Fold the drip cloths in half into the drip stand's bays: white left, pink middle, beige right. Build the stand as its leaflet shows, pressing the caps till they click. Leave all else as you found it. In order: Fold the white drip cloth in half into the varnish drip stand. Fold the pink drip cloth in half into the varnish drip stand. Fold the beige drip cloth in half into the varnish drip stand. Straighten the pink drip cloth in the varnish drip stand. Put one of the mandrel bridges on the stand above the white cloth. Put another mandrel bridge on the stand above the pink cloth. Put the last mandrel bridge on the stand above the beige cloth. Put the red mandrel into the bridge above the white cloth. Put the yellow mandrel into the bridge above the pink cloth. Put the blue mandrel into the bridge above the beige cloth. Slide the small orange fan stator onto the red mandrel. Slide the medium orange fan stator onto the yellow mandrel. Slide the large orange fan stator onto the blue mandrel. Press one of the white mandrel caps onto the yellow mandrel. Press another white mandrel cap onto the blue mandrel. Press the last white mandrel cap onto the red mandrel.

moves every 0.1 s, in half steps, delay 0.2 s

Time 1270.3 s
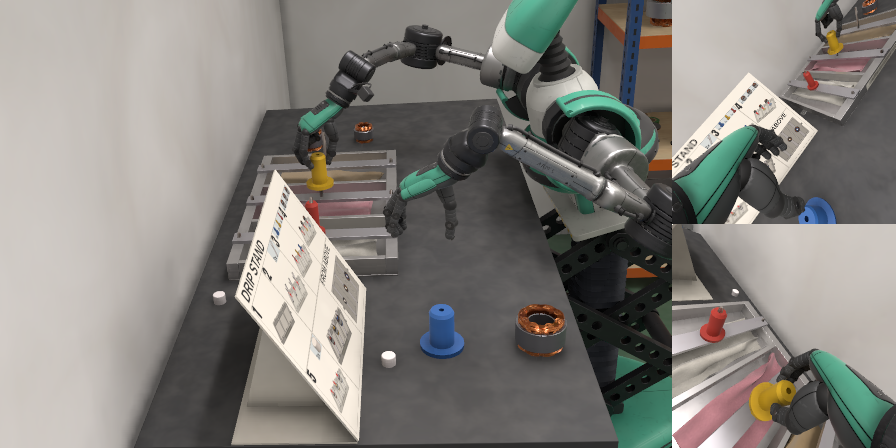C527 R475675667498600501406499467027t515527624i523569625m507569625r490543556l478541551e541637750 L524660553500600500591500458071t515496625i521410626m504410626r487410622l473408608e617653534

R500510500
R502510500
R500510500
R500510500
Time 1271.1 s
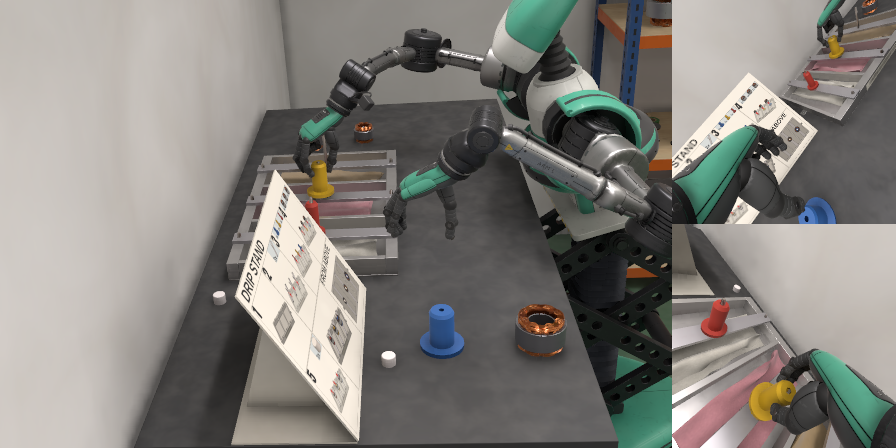C527 R475681667498600501406499467027t516526624i523569625m506569625r490543556l478541551e540640750 L524660553500600500591500458071t515496625i521410626m504410626r487410622l473408608e617653534

R502508500
hold
hold
Rt500512497i499495499m500494498
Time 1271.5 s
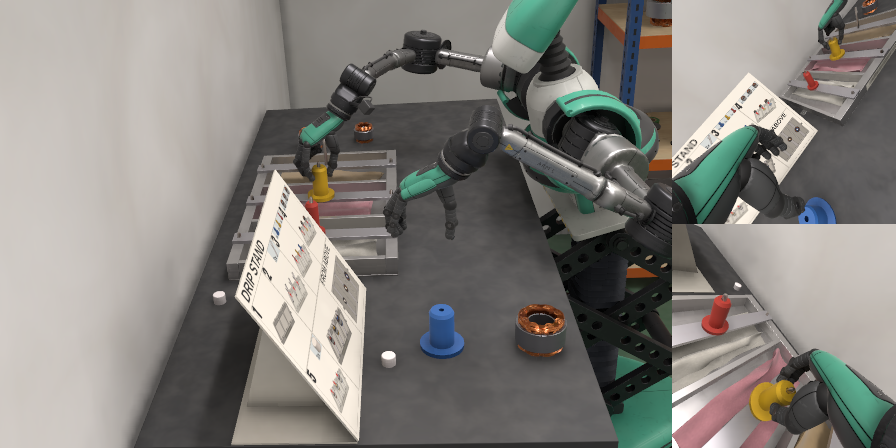C527 R476682667498600501406499467027t516527624i523569625m506569624r490543556l478541551e540641750 L524660553500600500591500458071t515496625i521410626m504410626r487410622l473408608e617653534

R500500500t500504499i500498499m500498499
Rt500499500i500501500m500501500
Rt500499500i500501500m500501500
Rt500498500i500502500m500502500
Rt500498500i500502500m500502500
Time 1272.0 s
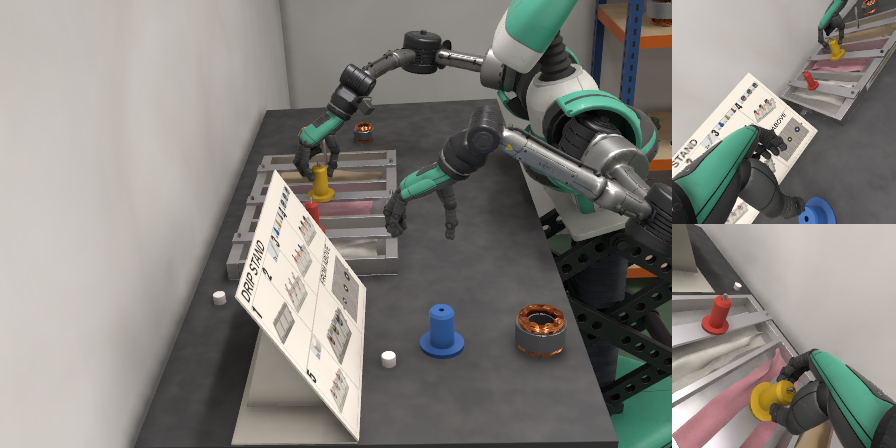C527 R476683667498600501406499467032t516524624i523571625m506571625r490543556l478541551e540641750 L524660553500600500591500458071t515496625i521410626m504410626r487410622l473408608e617653534

Rt500497500i500503500m500503500
Rt500497500i500503500m500501500r500500501l500500501
Rt500497500m500501500r500500503l500500503
Rt499498500r500499503l500499503
Rt499496500i500502500m500503500r500498506l501498505
Rt499494500i500505500m500506500r500499504l501499503
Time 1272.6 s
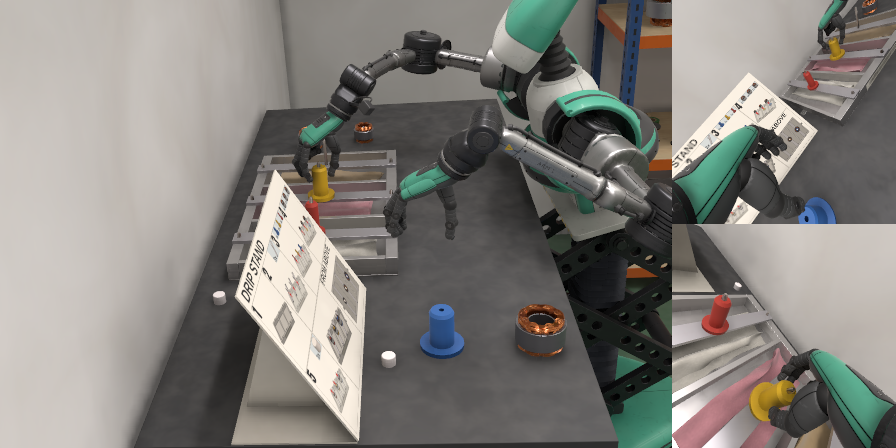C527 R476683667498600501406499467037t516521624i523574625m506573625r490543557l478541552e540641750 L524660553500600500591500458071t515496625i521410626m504410626r487410622l473408608e617653534

Rr500501504l500500503
Rr500500502l500500502
Rt500498500i500502500m500502500r500500502
R500496502t500495500i500505500m500504500l501500501
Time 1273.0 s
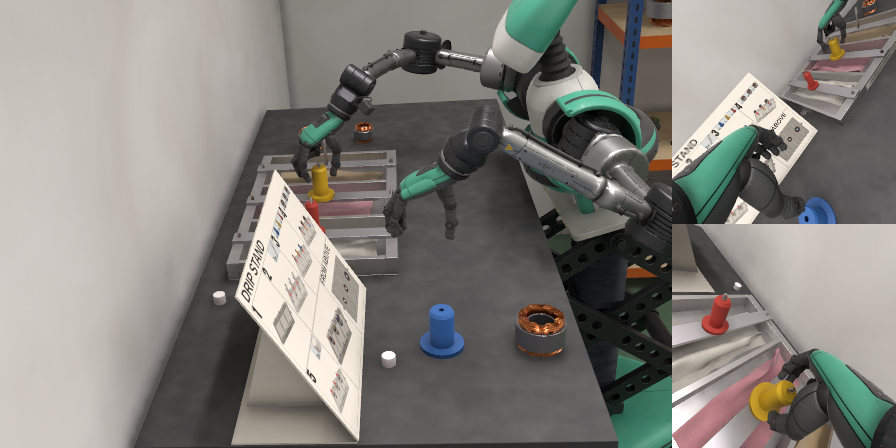C527 R476683667498600501406499467048t515516624i523578625m506578625r490541563l478540557e540641750 L524660553500600500591500458071t515496625i521410626m504410626r487410622l473408608e617653534

R500494502i500504500r500499501l501500501
Rr500499501
Rl500499501
hold
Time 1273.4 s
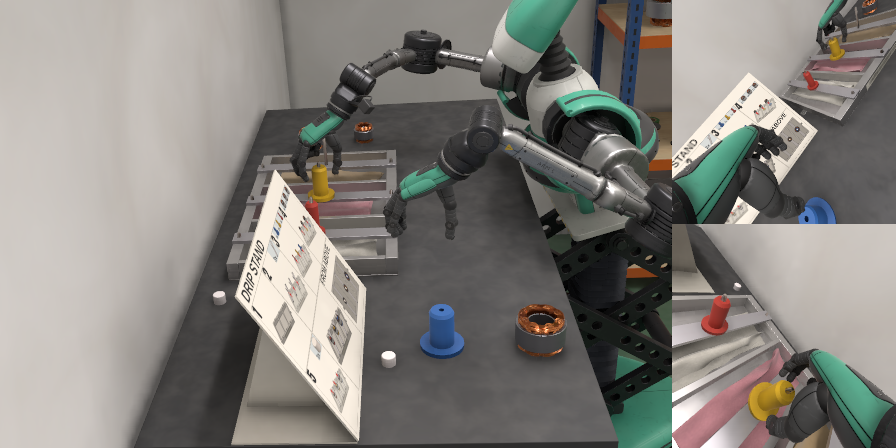C527 R476682667498600501406499467057t515511624i524583625m506583625r490541565l479540559e541640751 L524660553500600500591500458071t515496625i521410626m504410626r487410622l473408608e617653534

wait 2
Lt500504500i500495500m500498500r500507499l500502501
Lt500509500i501489500m501492500r501525491l502520503
Lt500513499i502487499m502487500r502544470l506545490
Lt500512498i502490498m502487499r502538454l507550464
Lm502491499r502521461l502528453
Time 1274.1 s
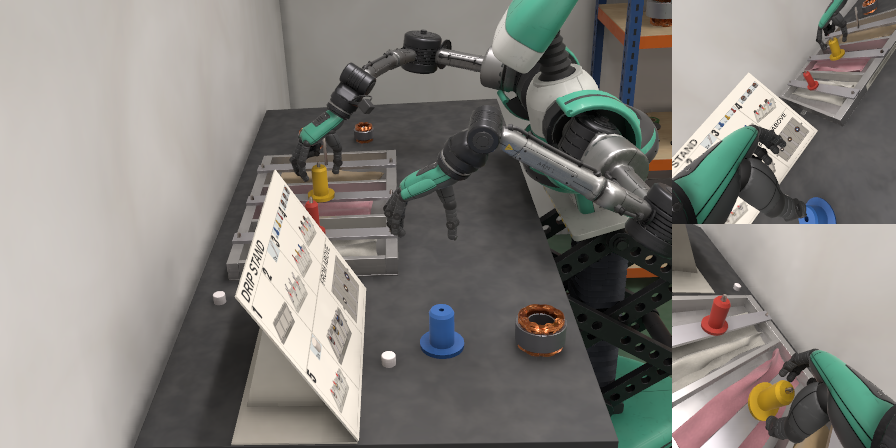C527 R476682667498600501406499467058t515510624i524583625m506583625r490540566l478539560e541640751 L524660553500600500591500458090t515505625i523399626m505402626r488439610l476433610e617653534

Ll500506466
Ll500498488
Lr500500498l501500497
R502488500 L501500498t500499500i500501500m500502500r500499496l500499497
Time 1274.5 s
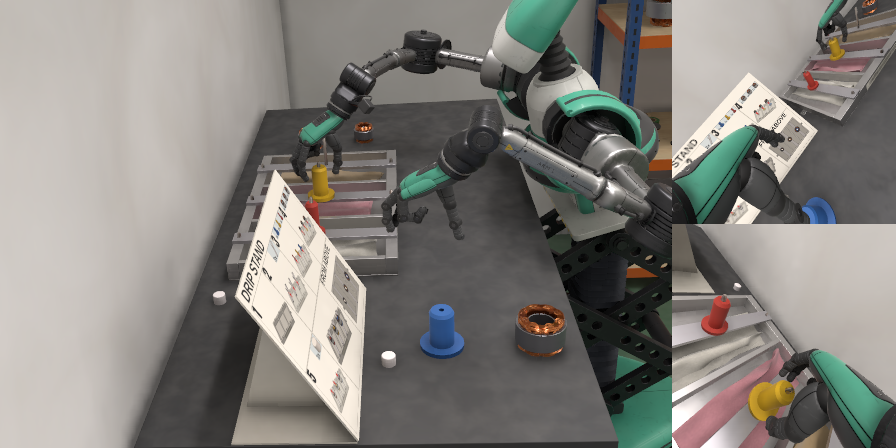C527 R476682667498600501406499467058t515510624i524583625m506583625r490540566l478539560e540640751 L524660553500600500591500458096t515512623i524394624m507394625r490460571l478462564e617653534

R501472498 L503500495l500499497
R500448498t500499500i500502500m500502500 L503502489500502500500t500495501i500505501m500506500r500500497
R500428500 L506504482498504500500t500491502m500503500r500500498l501500499
R505428519500498500500t500498500i500502500m500503500e510468506 L507508480498506500500t500494501i500504500m500502500
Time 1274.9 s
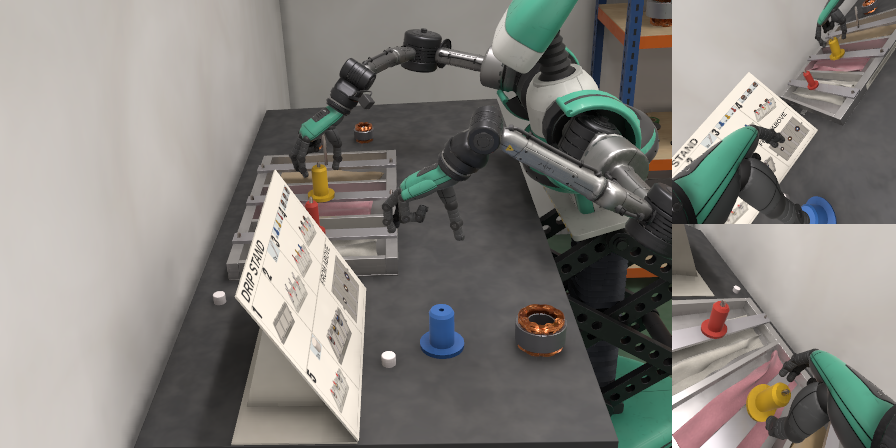C527 R476678667498600501406499467058t515510624i524583625m506583625r490540566l478539560e540639750 L524660552500600500591500457096t515511623i524396625m507395625r490459567l478461560e617653534

R511452553500496500500m500502501 L507510480500506500500t500495501i500502500m500502500
R516472578500496500500t500498500i500502500 L506512484500506500500t500489502i500506502m500507501r500500498l500500499
R516486587500496498500 L505510488t500499500i500503500m500503500r500501500l500500501
R516494587501496498500t500498500i500502500m500501500 L504510491500504500500t500501500i500501500r500500501l500500501
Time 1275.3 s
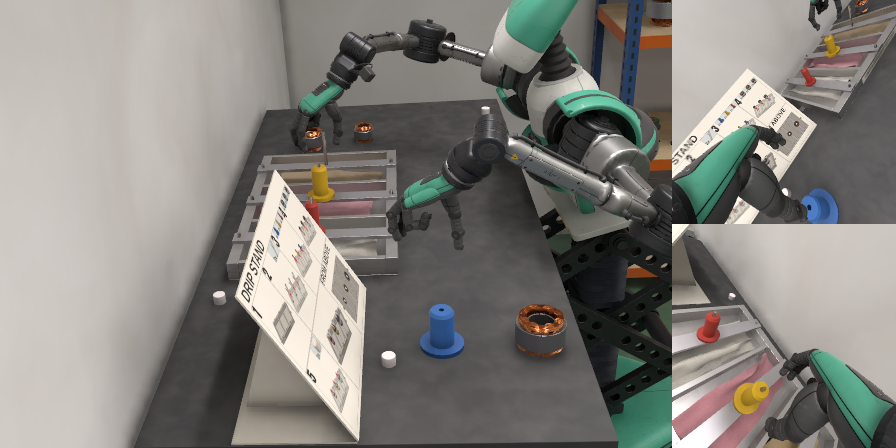C527 R477665676498600501406498465063t515508624i524586625m506586625r490540566l478539560e545635757 L526663547500600499588500453085t515501625i524402626m507401625r490460566l479461559e619654534

R518496586e548508560 L503512489500504500500t500493500i500503500m500504500r500500499l500500499
R520498586t500498500i500502500m500502500e552506557 L503514489500504500500t500501499i500500499m500503500r500499500l500500499
R520500586i500501500 L503512489t500497500i500502500m500504500
R520504586i500501500 L504512491500502500500t501489500i500507500m500508500r500500498l500500498
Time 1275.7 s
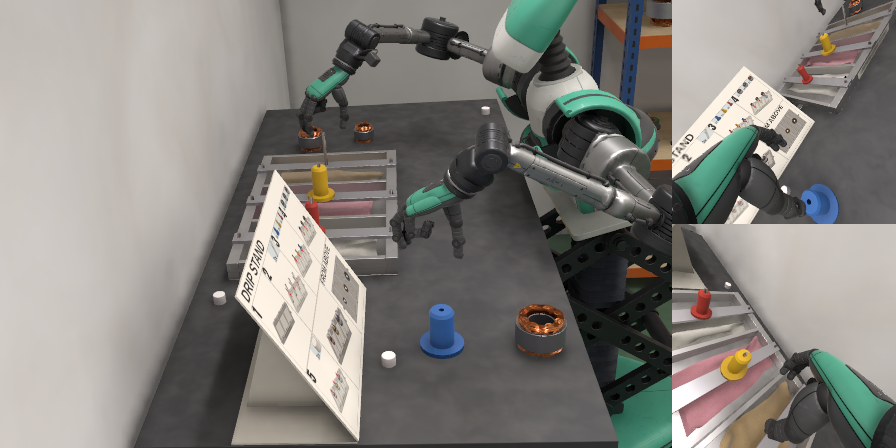C527 R481664693498600501407499463066t515506624i524587625m506587625r490540566l478539560e552637766 L526665545500600499587500451077t515497626i523405626m507405625r490460565l479461559e620654535

R520504588 L502510493500504500500t501500500i500501500m500501500r500500501l500500501
R522504585t500499500i500501500m500501500 L502510493t500495500i500504500m500503500r500500499l501500500
R522504585 L502512493500502500500t500507499i500498500m500498500r500500501l501500501
R522508585t500498500i500501500m500502500 L502512493498502500500t500504499i500500499r500500501
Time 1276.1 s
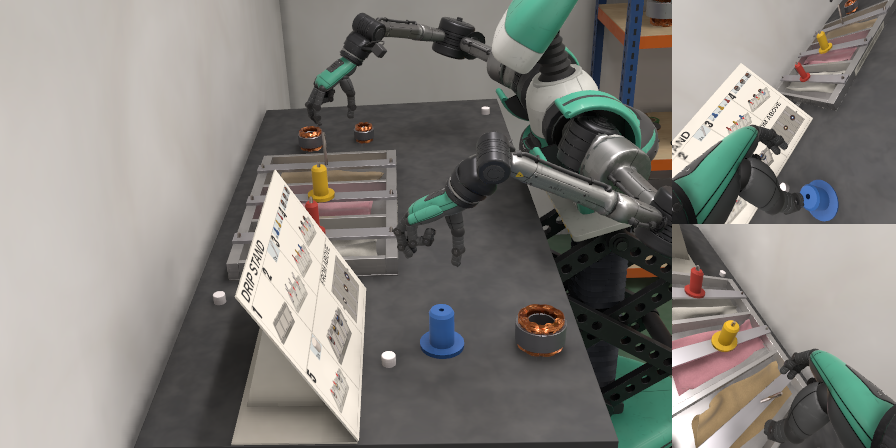C527 R485665713499600501407499463068t515505624i524589625m506589626r490540566l478539560e567641780 L527668543500600499586500449070t515494625i524409626m507409625r490460565l478461559e621655535

R522508585i500501500m500501500 L502512493498504500500i500499500m500499500l500500501
R522508585i500502500m500501500 L502512493t500499500m500502500
R522510585m500501500 L502512491500502500500t500499500i500501500m500501500
R522510585t500499500 L502514491500502500500t500498500i500501500
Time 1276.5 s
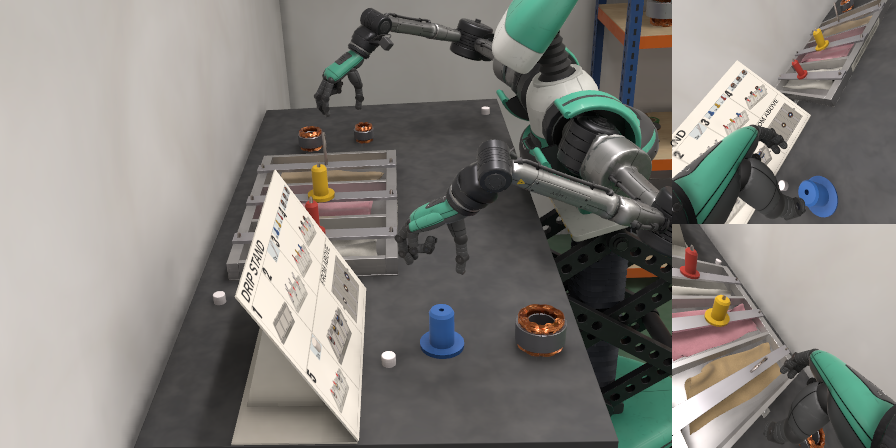C527 R490667732499600501407499463071t515504624i524590625m506590626r490540566l478539560e580645786 L527671542500600499585499447073t515497624i524408626m507409625r490460566l479461560e622655535

R522510585m500501500 L504516491500504500500t500491500i500504500m500504500r500500498l500500499
R521516583t500498500i500501500m500501500 L504516493t499500500i501500500m500501500r500501500l501500500
R521520581m500501500 L502516493500502500500t500493500i500504500m500504500r500500499l500500499
R523526581i500501500m500502500 L502518491500502500500t500502500i500502500m500501500r500500501l500500501
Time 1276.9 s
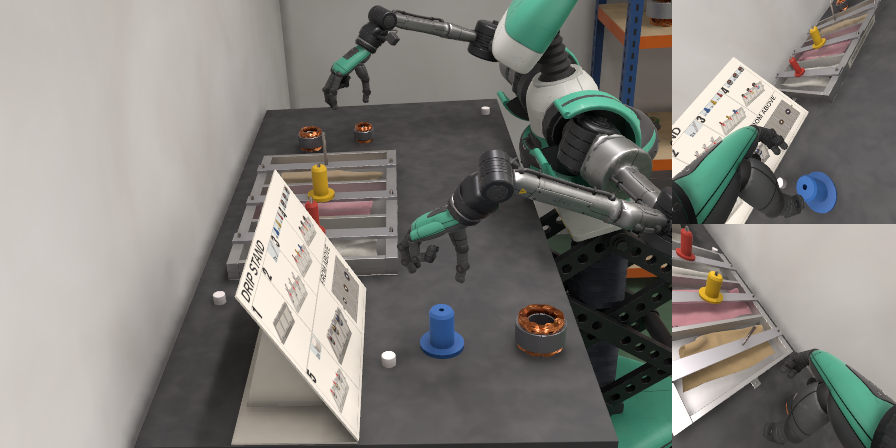C527 R495669750499600501407499463073t515503624i524591625m506591625r490540566l478539560e592647790 L528674540500600499584499445065t515491625i524411626m506412625r490460565l479461559e623655535

R522534577i500501500m500501500 L502518491500504500500
R521540575t500499500i500501500m500501500 L504518491t500501500m500501500
R519544574i500501500 L504520493500502500500t500500499i500501500
R519542565i500501500m500501500 L502518493500502500500t500499500
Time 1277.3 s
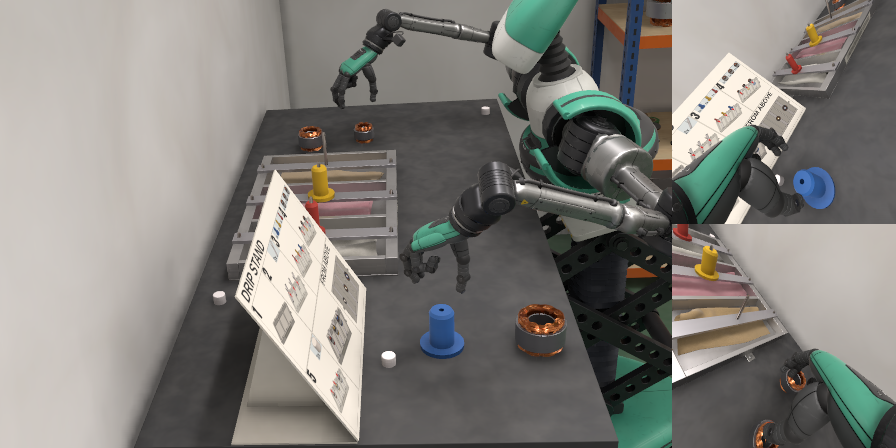C527 R499676767499600501407499463076t514502624i524592625m506592625r490540566l478539560e602649791 L528678538500600499582499443064t515492625i524413626m506413625r490460566l478461560e624656536

R515532550 L500514494t500493500i500504500m500504500r500500498l501500498
R508520531 L501508496t499500500i500501500m500501500r500500499l501500500
R503508512 Lt500502500r500500501
Lr500500501
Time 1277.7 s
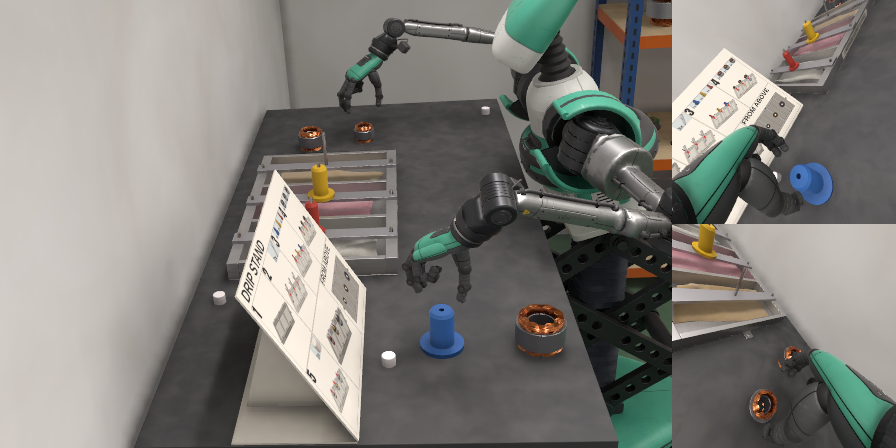C527 R502683778499600501407499463077t514501624i524593625m506593625r490540566l478539560e607649791 L529681537500600499582499443058t515489625i524416626m506416625r490460565l479461559e625656536

L500500500m500499500
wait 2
L500504500500502500500
L500510500t500499500m500501500
L500518498
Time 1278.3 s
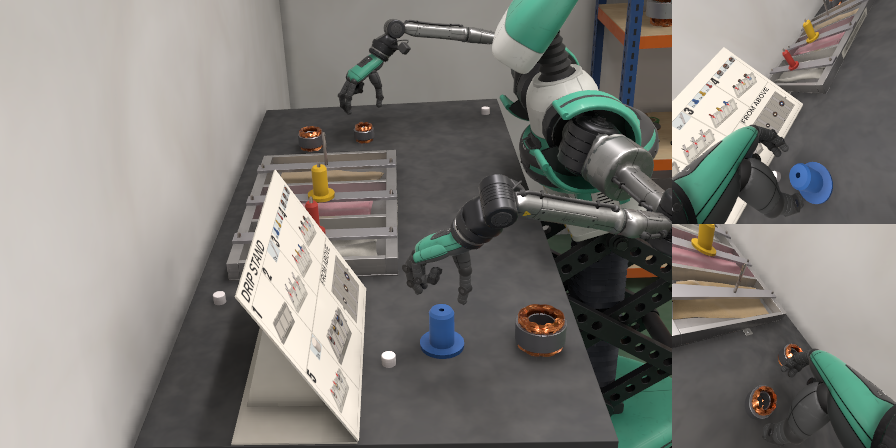C527 R502684778499600501407500463077t514501624i524593625m506593625r490540566l478539560e607649791 L529681537500600499582499443062t515492624i524415626m506415625r490460566l479461560e625656536

L500522498
L500524498502500500500i500501500
L500524500i500499500
L500524500t500495500i500502500m500503500r500500499l500500499e504508499
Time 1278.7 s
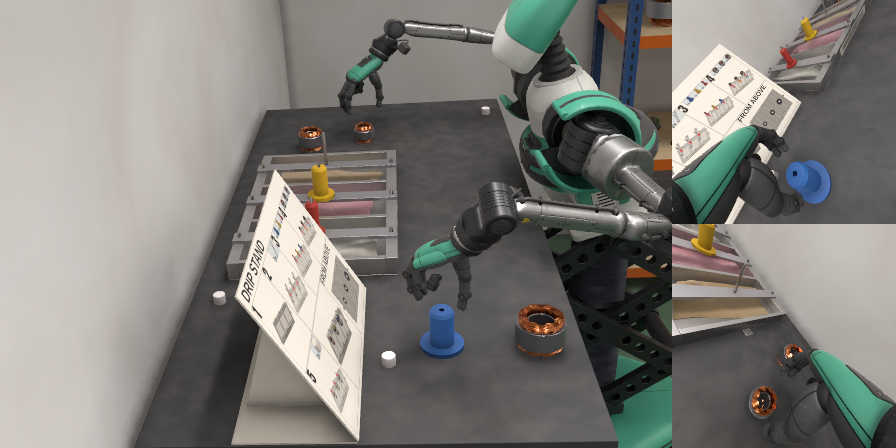C527 R502684778499600501407500463077t514501624i524593625m506593625r490540566l478539560e607649791 L529685537500600499581499442061t515491624i524415626m506416625r490460566l479461560e626656536

L500524500t500498500m500501500r500500499
L500524500t500495500i500503500m500503500
L502524500t500501500i500501500m500499500r500500501
L500520500m500499500l500500501
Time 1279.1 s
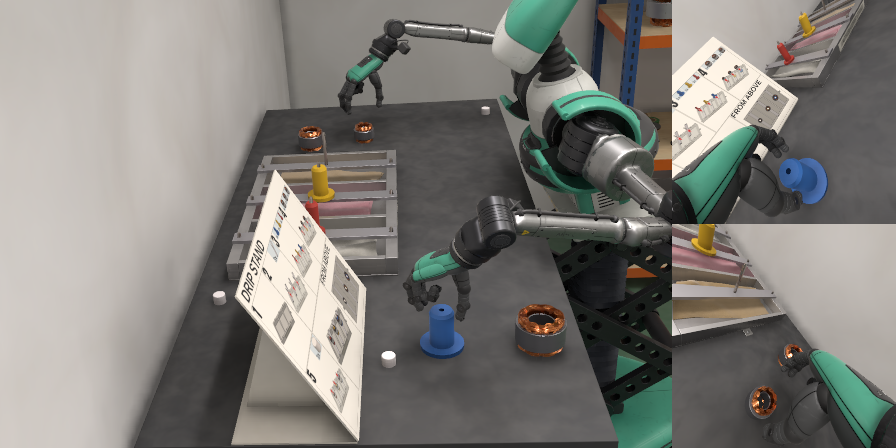C527 R502684778499600501407500463077t514501624i524593625m506593625r490540566l478539560e607649791 L529690537500600500581500442057t515488624i524416626m506417625r490460566l479461559e626657536

L500514500m500499500
hold
hold
hold
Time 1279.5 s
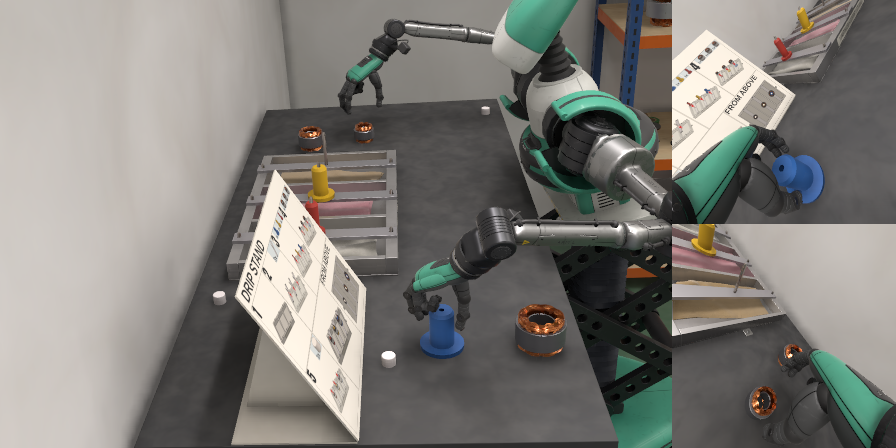C527 R502684778499600501407500463077t514501624i524593625m506593625r490540566l478539560e607649791 L529695537501600500581500442057t515489624i524417626m506417625r490460567l479461560e627657537

L502500500t500498500i500501500m500501500r500500499
L504500501t500493500i500503500m500503500r500500498l500500498
Lt500495500i500505500m500505500r500500499l500500499
Lt500496500i500505500m500505500
Lt500496500i500505500m500505500r500500501l500500501
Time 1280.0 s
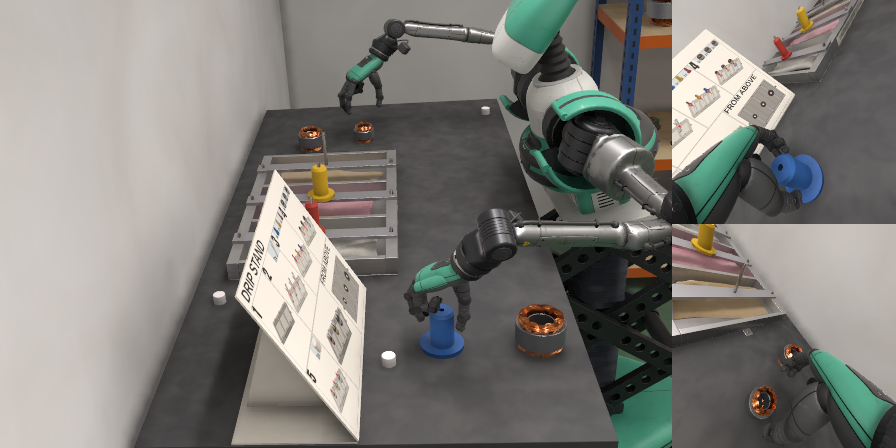C527 R502684778499600501407500463077t514501624i524593625m506593625r490540566l478539560e607649791 L529695537500600500581500442051t515485625i524419626m506419625r490460565l479461559e628657537

Lt500499500i500501500m500501500
Lt500492499i500504499m500504499r500500499l501500499
Lt500499500i500501500m500501500r499500500l501500500
Lt500494499i500504499m500504499r500500499l500500499
Lt501488498i499507499m500506499r500500497l500500498
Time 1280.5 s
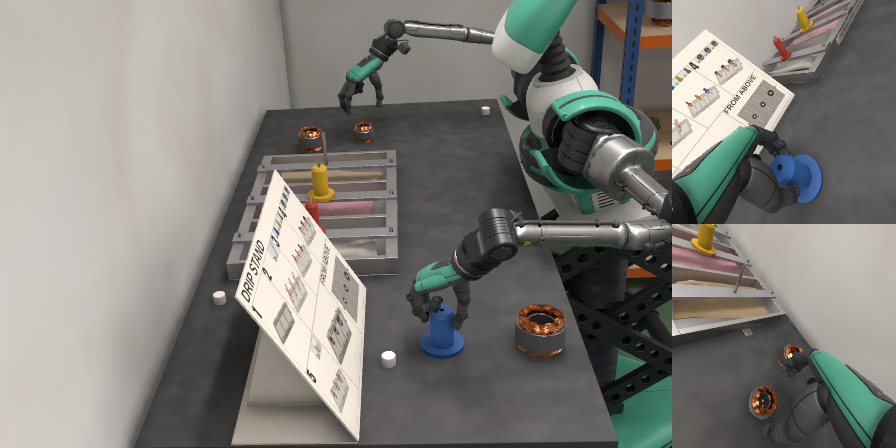C527 R502684778499600501407500463077t514501624i524593625m506593625r490540566l478539560e607649791 L529695537500600500581500442039t515480624i524426625m506426625r490460565l479461559e628657537

Lt501484497i499508499m500508498
Lr500500497l501499497
Lt501484496i499509498m500508498r500500497
Ll501499498
Lt501484496r500500497l500500498
Li499509499l500500498
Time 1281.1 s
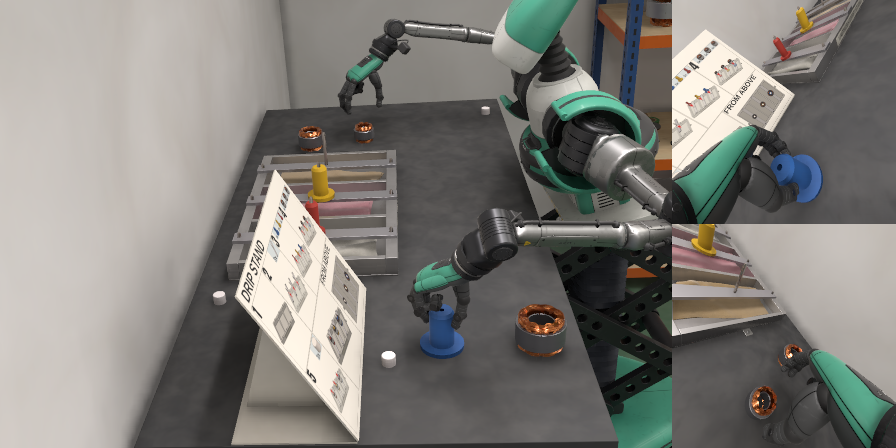C527 R502684778499600501407500463077t514501624i524593625m506593625r490540566l478539560e607649791 L529695537500600500581500442035t515478624i524428625m506427625r490460561l479460555e628657537

Lr500499497l500500498
hold
Ll500499498
hold
Lr500499499
